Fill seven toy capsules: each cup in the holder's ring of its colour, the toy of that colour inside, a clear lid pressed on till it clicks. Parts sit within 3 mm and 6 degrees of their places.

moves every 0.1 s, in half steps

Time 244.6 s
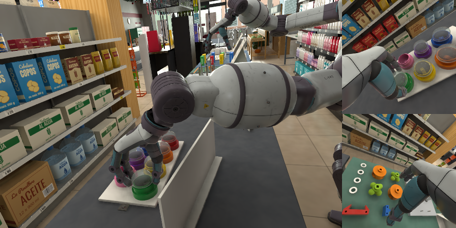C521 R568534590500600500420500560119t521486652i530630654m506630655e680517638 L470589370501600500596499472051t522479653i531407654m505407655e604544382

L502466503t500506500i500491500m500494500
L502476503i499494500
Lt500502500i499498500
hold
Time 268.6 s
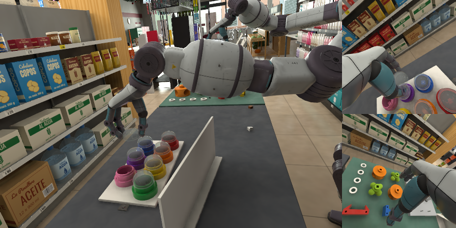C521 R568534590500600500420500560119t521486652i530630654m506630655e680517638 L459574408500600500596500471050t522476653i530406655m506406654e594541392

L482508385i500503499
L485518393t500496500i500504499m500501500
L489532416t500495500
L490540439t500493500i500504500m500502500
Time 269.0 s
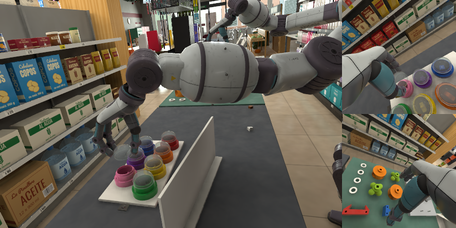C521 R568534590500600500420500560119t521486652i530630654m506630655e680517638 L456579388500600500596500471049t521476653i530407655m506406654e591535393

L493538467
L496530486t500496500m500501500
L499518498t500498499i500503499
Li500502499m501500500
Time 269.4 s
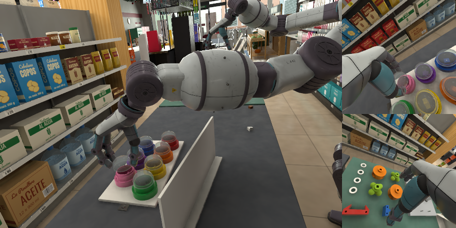C521 R568534590500600500420500560119t521486652i530630654m506630655e680517638 L455584385500600500596500471049t521476653i530407655m505406654e590535395

Lt500498500
Lt500498500i500501500
Lt500496500i500503500
L502506499t501495499m499500500
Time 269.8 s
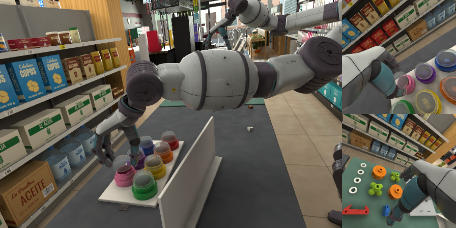C521 R568534590500600500420500560119t521486652i530630654m506630655e680516638 L455584385500600500596500472050t521476653i530407655m506406654e590535395

L503516501
L504524502502498499500t501497500i500502500
L501522502t500497500
L500514500500500500500
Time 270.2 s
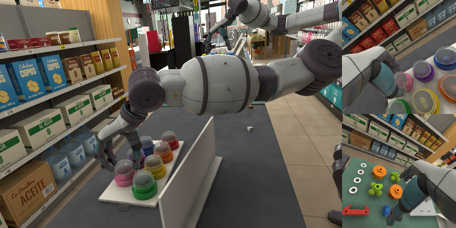C521 R568534590500600500420500560119t521486652i530630654m506630655e680517638 L456588385501600500596499472050t521476653i530406655m505406654e590537395

L500506500
Lt500498500
hold
hold
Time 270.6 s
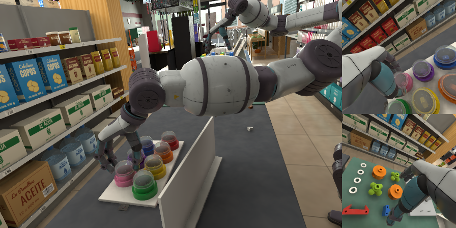C521 R568534590500600500420500560119t521486652i530630654m506630655e680516638 L456588385500600500596500472050t521476653i530406655m505406654e590537395

Li500502500
hold
L500502500t500498500
hold
Lt501499500
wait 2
Lt501492499i500505499m500502500
Lt501482497i499511498m501505499
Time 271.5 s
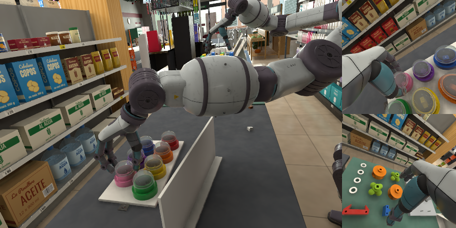C521 R568534590500600500420500560119t521486652i530630654m506630655e680517638 L456588385500600500596500472050t521476653i530407655m505406654e590537395

L500506500t502472493i499518496m501508498
L500512500t502470492i499520496m501509498
L500518500m500510498
L500522500i500521496
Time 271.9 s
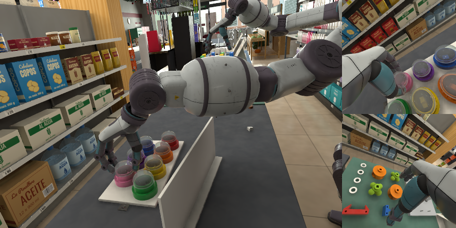C521 R569534590500600500420500560119t521486652i530630654m506630655e680516638 L456589385500600500596500472046t521474653i530407655m506407654e590537395

L500522500
L500518500
L500504500
L500492500
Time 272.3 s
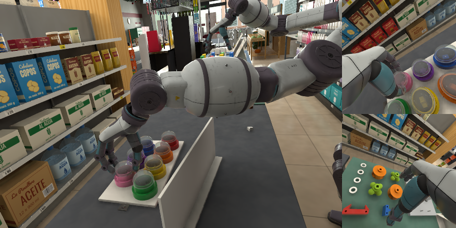C521 R569534590500600500420500560119t521486652i530630654m506630655e680517638 L456589385500600500596500472046t521473653i531407655m505407654e591538395

L498490501
hold
hold
hold
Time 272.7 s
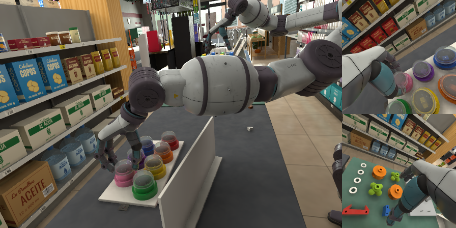C521 R568534590500600500420500560119t521486652i530630654m506630655e680516638 L456588385500600500596499472046t521474653i531408655m505407654e591537395

hold
Lt504471492
L499502498t502485497i499510498m500505499
L500506500t499500500i500501500m500501500
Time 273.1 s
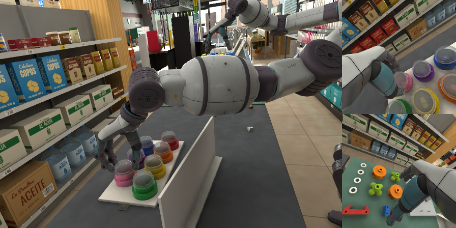C521 R568534590500600500420500560119t521486652i530630654m506630655e680516638 L456588385500600500596499472047t521474653i531408655m505407654e590537395

L500506500t500501500i500499500m500499500
hold
Lt500499500i500499500m500499500
L500498500t500500499i500499500m500499500
L500490500t500504500i500495500m500495500
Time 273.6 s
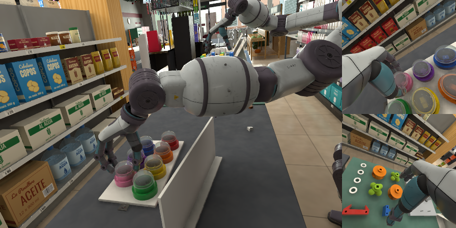C521 R568534590500600500420500560119t521486652i530630654m506630655e680516638 L456588385500600500596500472051t521477653i531406655m505405655e590537395

L500480500t500510500i499491500m501490500
L503468498t500512500i499489500m501489500
L507456492500498500500t501512500i499490500m500489500
L516442479500494500500t501509500i500493500m500492500
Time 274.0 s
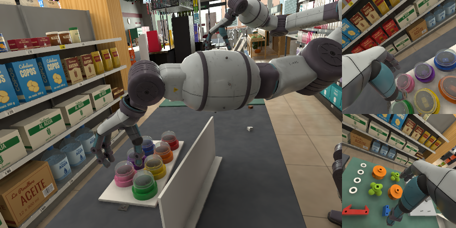C521 R568534590500600500420500560119t521486652i530630654m506630655e680516638 L457583385500600500596500472074t521488653i530394655m506394655e591536393

L526428464502490499500m500496500
L534420450502486499500m500500499
L539422443502484499500m500501500
L536432447500486500500e538468441
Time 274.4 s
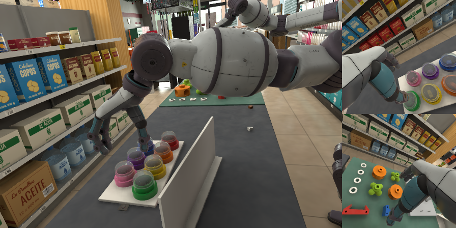C521 R568534590500600500420500560119t521486652i530630654m506630655e680516638 L463567376500600500598500481082t522493653i530391655m506391654e597532383

L532444456500488500500
L523458468502490499500
L515474478501494497500
L506486487499496498500
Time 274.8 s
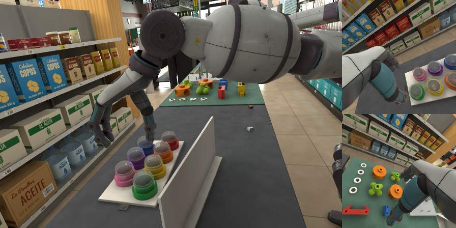C521 R569534590500600500420500560119t521486652i530630654m506630655e680517638 L468558369500600500599500488083t522494653i530391655m506391655e602527375

hold
L502500499
L502500499
hold
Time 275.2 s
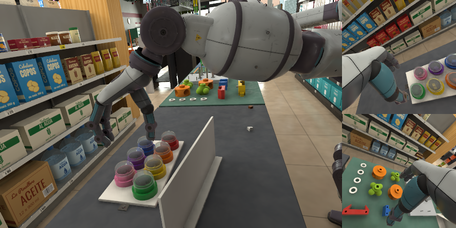C521 R568534590500600500420500560119t521486652i530630654m506630655e680517638 L468558368501600500599499489083t522494653i530391655m506391655e603527374

hold
hold
hold
hold
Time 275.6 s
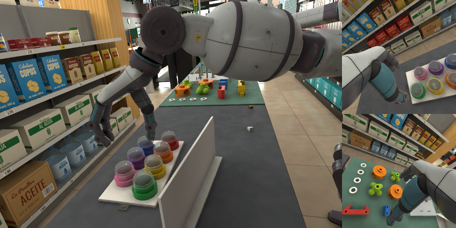C521 R568534590500600500420500560119t521486652i530630654m506630655e680517638 L468558368501600500599499489083t522494653i530391655m506391655e603526374

hold
hold
hold
hold
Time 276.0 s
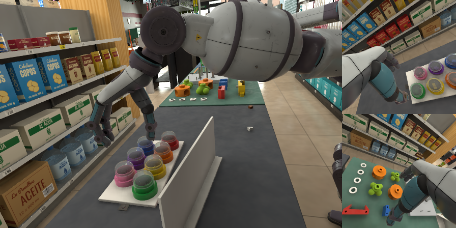C521 R568534590500600500420500560119t521486652i530630654m506630655e680517638 L468558368501600500599499489083t522494653i530391655m506391655e603526374

done
